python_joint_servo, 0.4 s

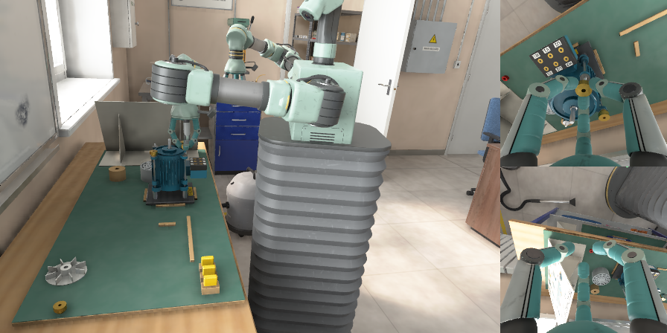R joints 136 80 -113 122 -120 133 87, 329 -413 316, 0 1 -100, 5 100 1, 31, tips 0 -23 147, 20 12 146, -20 12 147. L joints 97 18 -91 106 -119 108 163, 438 21 217, 0 0 -100, -34 94 0, 19, tips 0 17 146, 15 -8 146, -15 -9 146. Torso joints 451. Base. Camera 176 1104 576, 4 -93 -36, -100 -7 6
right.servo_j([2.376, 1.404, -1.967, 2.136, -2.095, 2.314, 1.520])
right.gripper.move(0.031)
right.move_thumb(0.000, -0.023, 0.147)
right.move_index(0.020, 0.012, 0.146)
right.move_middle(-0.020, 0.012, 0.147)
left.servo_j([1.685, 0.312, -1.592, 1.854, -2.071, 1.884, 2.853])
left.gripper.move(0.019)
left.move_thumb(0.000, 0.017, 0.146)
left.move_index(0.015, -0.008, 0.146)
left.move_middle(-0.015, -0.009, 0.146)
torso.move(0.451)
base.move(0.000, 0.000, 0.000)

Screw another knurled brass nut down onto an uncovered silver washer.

left.servo_j([1.673, 0.314, -1.598, 1.854, -2.080, 1.875, 2.854])
left.gripper.move(0.004)
left.move_thumb(0.000, 0.009, 0.142)
left.move_index(0.003, -0.002, 0.140)
left.move_middle(-0.003, -0.001, 0.140)
